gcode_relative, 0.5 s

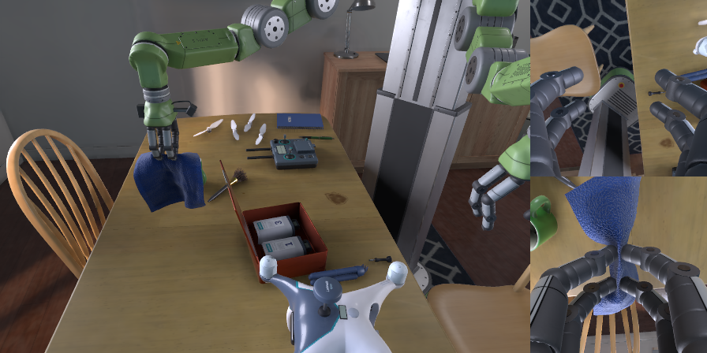R 677 -285 222, 0 1 -100, 68 73 0, 0, tips 18 -7 146, 18 9 146, -18 8 147, -18 -9 147. L 416 417 291, 0 -1 -100, 66 -75 1, 67, tips 18 41 146, 18 -41 147, -18 -42 147, -18 42 146. Camera 1032 475 672, -57 -62 -54, -74 68 0

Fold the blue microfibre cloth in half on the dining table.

T1 G91 G1 X0.0 Y0.0 Z0.0 A0.0 B0.0 C0.0 S0.0
T2 G91 G1 X0.0 Y0.0 Z0.0 A0.0 B0.0 C0.0 S66.7
